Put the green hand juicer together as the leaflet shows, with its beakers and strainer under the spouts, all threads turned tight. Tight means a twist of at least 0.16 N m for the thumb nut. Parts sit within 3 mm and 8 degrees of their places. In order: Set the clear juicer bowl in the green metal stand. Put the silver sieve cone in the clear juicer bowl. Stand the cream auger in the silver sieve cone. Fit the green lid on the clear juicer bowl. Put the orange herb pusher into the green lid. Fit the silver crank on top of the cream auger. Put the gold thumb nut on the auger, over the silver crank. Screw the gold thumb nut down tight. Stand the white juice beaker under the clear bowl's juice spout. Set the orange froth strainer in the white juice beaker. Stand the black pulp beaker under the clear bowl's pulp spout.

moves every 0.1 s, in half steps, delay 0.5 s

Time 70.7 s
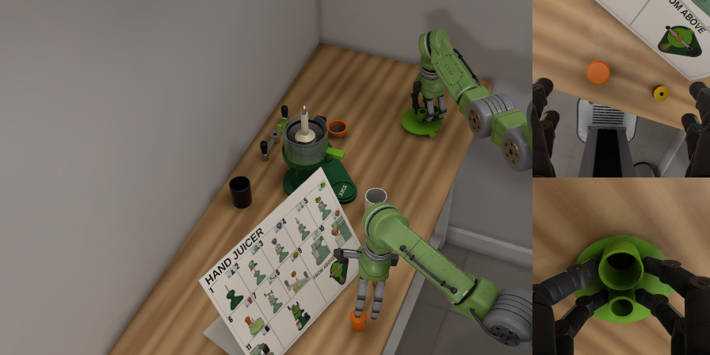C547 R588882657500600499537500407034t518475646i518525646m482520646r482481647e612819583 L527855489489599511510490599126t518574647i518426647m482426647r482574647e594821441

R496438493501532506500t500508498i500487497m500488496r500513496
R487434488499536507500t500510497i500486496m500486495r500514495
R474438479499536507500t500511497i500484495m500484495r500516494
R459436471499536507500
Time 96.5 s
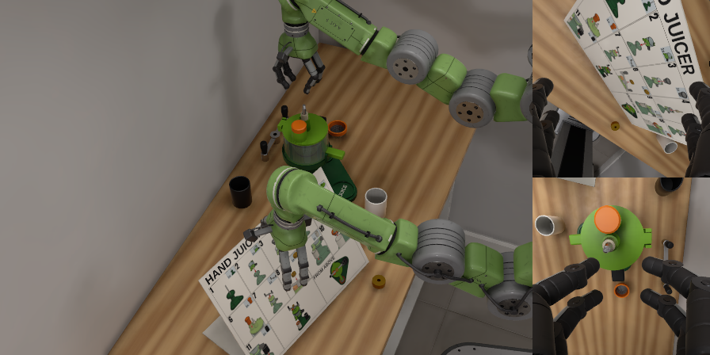C547 R494804614500600491411504546040t519472646i518528646m482528646r482472646e560767590 L482813489488598517470480593126t518574647i518426647m482426647r482574647e558786468

B509461500
B507469500
B504479500
B502490500
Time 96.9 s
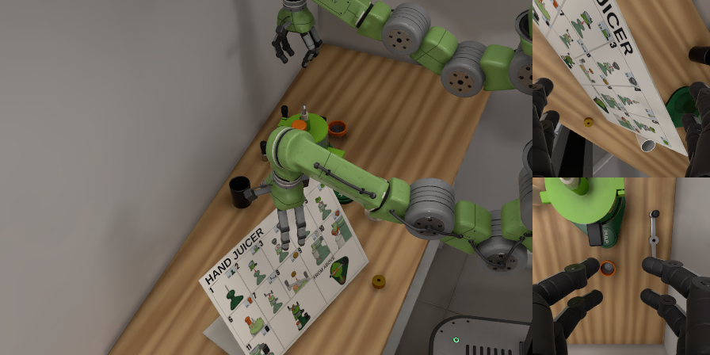C547 R494804640500600490411504546040t519472646i518528646m482528646r482472646e560767615 L481813514488598516469480593126t518574647i518426647m482426647r482574647e557786493

hold
hold
hold
hold
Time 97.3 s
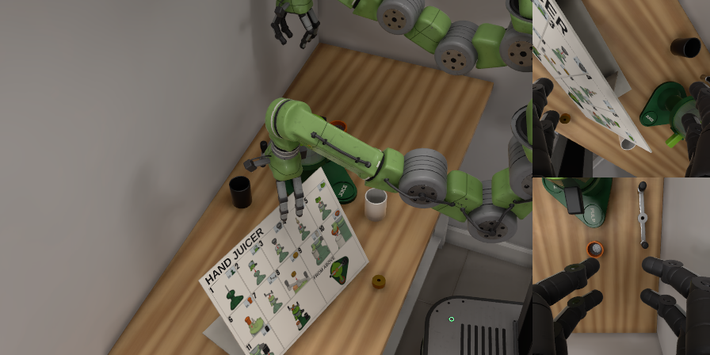C547 R493804656500600490411504546040t519472646i518528646m482528646r482472646e560766629 L481813531488598516470481593126t518574647i518426647m482426647r482574647e557786507

hold
hold
hold
hold
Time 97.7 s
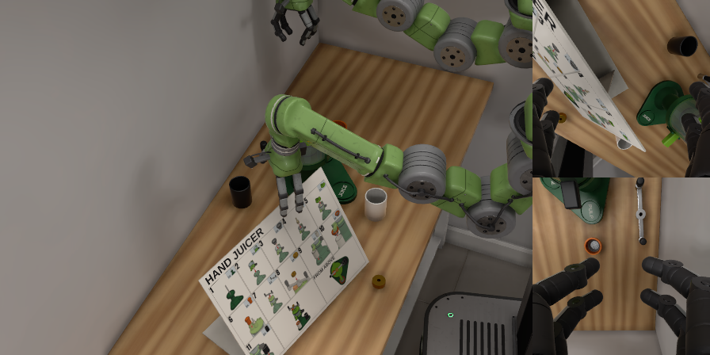C547 R494804656500600491411504546040t519472646i518528646m482528646r482472646e559767629 L481813530488598517469480593126t518574647i518426647m482426647r482574647e557786507

hold
hold
R494540483504498504500
R483584475506498508500e496588479 Le494498501
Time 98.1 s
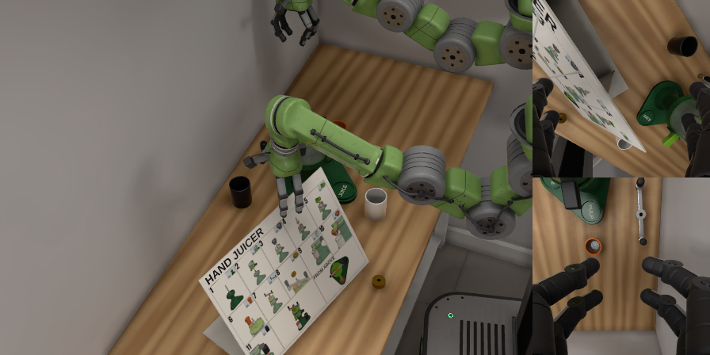C547 R494804657500600490411504546040t519472646i518528646m482528646r482472646e560767630 L481813532488598516470481593126t518574647i518426647m482426647r482574647e557786508

R478608469508496507500
R473602469509496509500e502584472
R473602469507498510500
R473598469508498512500
